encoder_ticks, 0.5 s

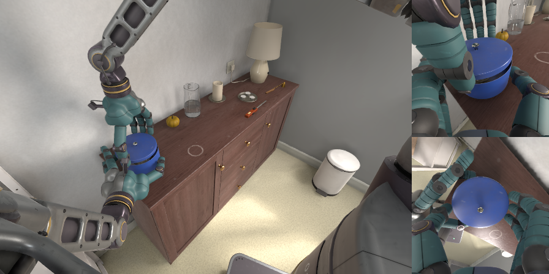R joints 17 61 12 77 136 -46 -87, 797 -286 111, 1 0 -100, 30 -95 1, 162, tips 0 -96 232, 37 87 234, 0 94 235, -37 88 235. L joints 1 93 0 77 -65 -53 81, 783 -262 41, 44 -86 -26, -90 -42 -15, 156, tips 0 96 232, 37 -134 229, 0 -89 235, -37 -134 229. Torso joints 212. Camera 312 138 661, 28 -69 -67, -92 -38 0
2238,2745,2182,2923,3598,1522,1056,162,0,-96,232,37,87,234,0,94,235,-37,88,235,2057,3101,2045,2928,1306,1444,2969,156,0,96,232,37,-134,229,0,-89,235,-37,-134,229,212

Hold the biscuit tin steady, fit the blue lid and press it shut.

2240,2744,2182,2926,3597,1524,1056,147,0,-85,233,37,82,235,0,85,236,-37,84,235,2056,3102,2045,2928,1306,1444,2967,141,0,86,234,37,-142,224,0,-74,236,-37,-142,224,212
